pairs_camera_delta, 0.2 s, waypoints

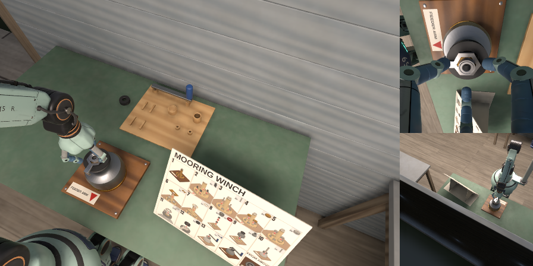R -344 67 727, -4 51 86, 82 -48 32, 56, tips 0 -36 147, 31 18 147, -32 19 147. Base. Camera 867, 4 -51 -86

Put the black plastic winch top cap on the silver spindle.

position x=+0 y=-6 z=-10 rotation rx=-0.2 ry=+0.0 rz=+0.0 grip=-1 thumb thumb_x=+0 thumb_y=+0 thumb_z=+0 index index_x=-1 index_y=+0 index_z=+0 middle middle_x=+1 middle_y=-1 middle_z=+0 | base forward=+0 left=+0 turn_left=+0.0
